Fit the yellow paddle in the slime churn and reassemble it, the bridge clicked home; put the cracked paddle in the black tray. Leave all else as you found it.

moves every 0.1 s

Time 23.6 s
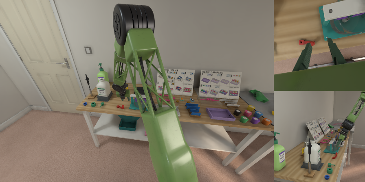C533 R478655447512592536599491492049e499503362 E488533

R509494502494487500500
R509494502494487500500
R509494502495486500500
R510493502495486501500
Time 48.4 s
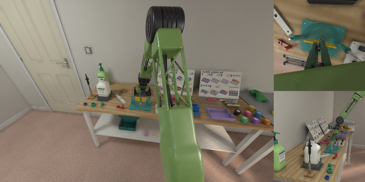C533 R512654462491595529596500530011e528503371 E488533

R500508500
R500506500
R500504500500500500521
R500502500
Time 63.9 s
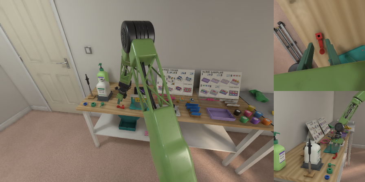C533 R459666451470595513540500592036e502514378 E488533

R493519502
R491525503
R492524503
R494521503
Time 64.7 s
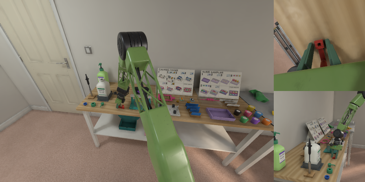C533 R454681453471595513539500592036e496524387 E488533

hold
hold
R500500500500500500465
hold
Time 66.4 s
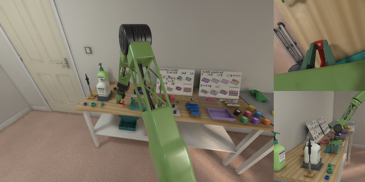C533 R457666453470595512539500592023e501515379 E488533

R533462504500495500500
R539466505500494500500
R542469505500493500500
R545473506500493500500
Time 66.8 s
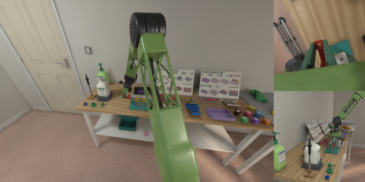C533 R473651455469595510531500595023e514506373 E488533

R546474506500493500500
R547478506500493500500
R548481506500493500500
R550485506499494500500
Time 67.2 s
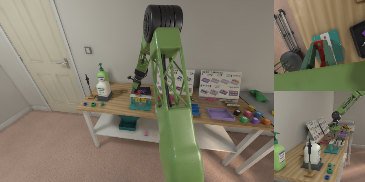C533 R494641458468594507520500598023e527502370 E488533

R548492506499495500500
R537505505500496500500
R523515503
R511513502
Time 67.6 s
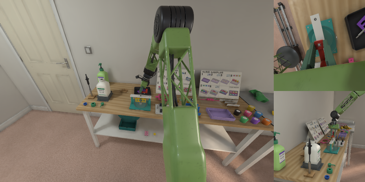C533 R510642460467594505515500599023e537503372 E488533

hold
hold
hold
R500506500
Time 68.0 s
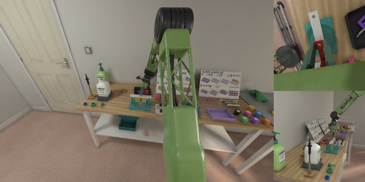C533 R511643460467594505515500599023e537504373 E488533

R500512500
R500513500
R500510499
R500508500
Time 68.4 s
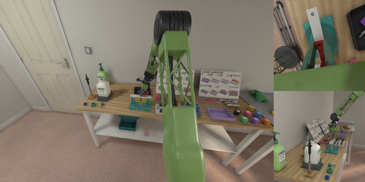C533 R511648460467594505515500599023e537506376 E488533

R500507500
R500506500
R500504500
R500503500
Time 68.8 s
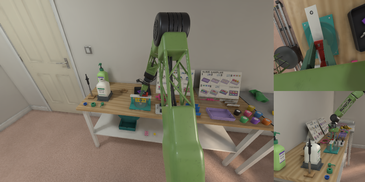C533 R511650460467594505515500599023e537507377 E488533

hold
hold
R500500500500500499521
hold
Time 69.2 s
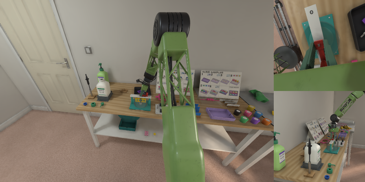C533 R511650460468595505515500599031e536507377 E488533

R500500500500500500500
hold
R500498500
R502489500
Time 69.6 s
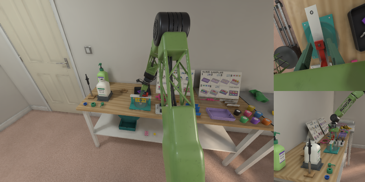C533 R511650460468595505515500599044e537507377 E488533

R504477499500500500540
R507466499500500500540
R510459499500500500540
R514456498500500500540
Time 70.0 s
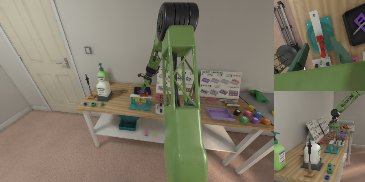C533 R515634459468595505515500599074e539501369 E488533

R514457498500500500537
R512465498
R509473499
R505486500
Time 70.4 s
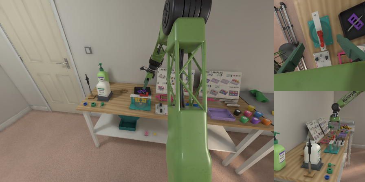C533 R520620459468595505515500599104e542495361 E488533

hold
R500500500
hold
R500500500
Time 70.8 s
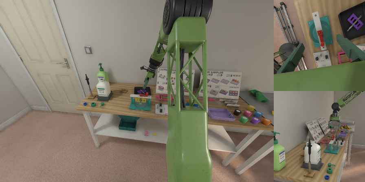C533 R520619458468595505515500599104e542494360 E488533

hold
hold
R500501501
hold
hold
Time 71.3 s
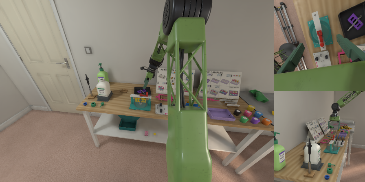C533 R520620459468595505515500599104e542495360 E488533

hold
hold
hold
hold
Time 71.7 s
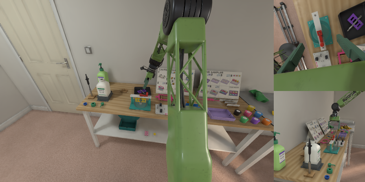C533 R520620459468595505515500599104e542495360 E488533

hold
hold
hold
hold
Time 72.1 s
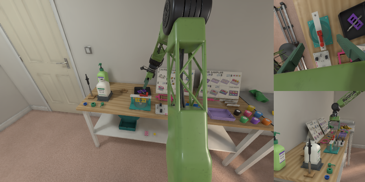C533 R520620459468595505515500599104e542495360 E488533

done
